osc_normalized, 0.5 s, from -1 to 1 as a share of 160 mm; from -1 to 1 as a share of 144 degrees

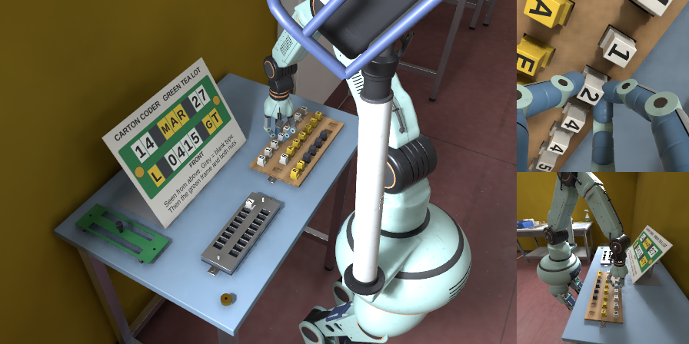R 426 -101 38, 0 0 -100, 98 21 0, 11, tips 0 -26 147, 6 3 146, -6 3 146. Base. Camera -329 809 1049, 48 -52 -71, -74 -68 0

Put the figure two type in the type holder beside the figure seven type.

[-0.022, 0.068, 0.274, 0.000, 0.000, 0.000, 1.00, 0.000, -0.039, 0.020, 0.039, 0.043, 0.024, -0.052, 0.049, 0.025, 0.000, 0.000, 0.000]
